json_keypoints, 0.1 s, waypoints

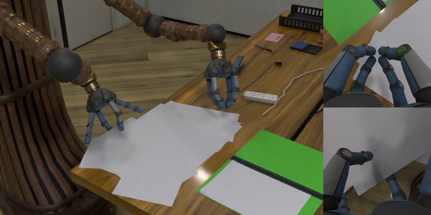R 468 5 10, 68 -8 -73, -73 9 -68, 35, tips 0 -27 179, 146 0 158, 0 28 180, -146 0 157. L 814 261 111, 42 -41 -81, -9 -91 41, 15, tips 0 17 179, 17 0 179, 0 -18 179, -17 0 179. Base. Camera 1471 -1064 998, -50 69 -52, 82 58 -2
{"right": {"points": [386.9, 15.5, 97.9, 487.8, 3.0, 28.5, 448.1, 7.7, -8.6], "thumb": [0.0, -26.6, 179.3], "index": [146.0, 0.0, 157.7], "middle": [0.2, 27.6, 179.5], "ring": [-145.9, 0.4, 157.3]}, "left": {"points": [764.4, 310.8, 208.7, 812.7, 245.3, 118.7, 816.1, 277.3, 104.2], "thumb": [0.0, 17.3, 179.0], "index": [17.3, -0.2, 178.7], "middle": [0.0, -17.6, 179.0], "ring": [-17.4, 0.1, 179.0]}, "base": [0.0, 0.0, 0.000]}

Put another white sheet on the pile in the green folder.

{"right": {"points": [388.4, 17.7, 107.8, 485.9, 5.2, 36.2, 457.9, 8.6, 8.4], "thumb": [0.0, -18.4, 178.3], "index": [146.2, 0.0, 157.4], "middle": [0.2, 18.8, 178.6], "ring": [-146.5, 0.4, 157.8]}, "left": {"points": [764.6, 310.4, 208.7, 812.9, 244.9, 118.8, 816.3, 276.9, 104.2], "thumb": [0.0, 17.2, 178.9], "index": [17.5, -0.5, 178.6], "middle": [0.1, -17.2, 178.8], "ring": [-17.7, -0.4, 179.7]}, "base": [0.0, 0.1, 0.000]}
